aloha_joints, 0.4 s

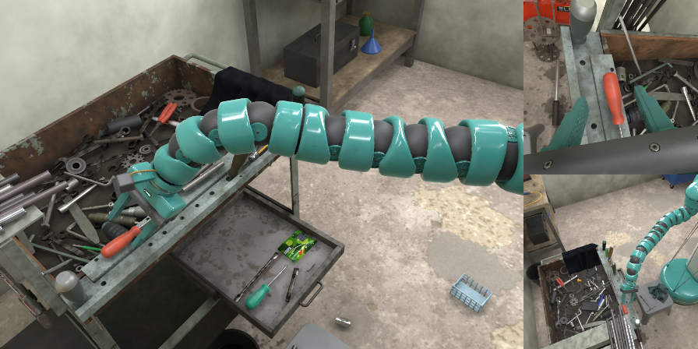R joints 3 31 -18 3 18 -21 114, 821 248 531, 40 57 -72, 88 -2 47, 58. Torso joints 477. Camera 261 434 1136, 51 -51 -69, -76 -65 -8
[0.057, 0.540, -0.323, 0.048, 0.317, -0.360, 1.992, 0.53, 0.477]

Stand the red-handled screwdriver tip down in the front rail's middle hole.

[-0.238, 0.544, -0.130, 0.003, 0.407, -0.318, 1.819, 0.42, 0.477]
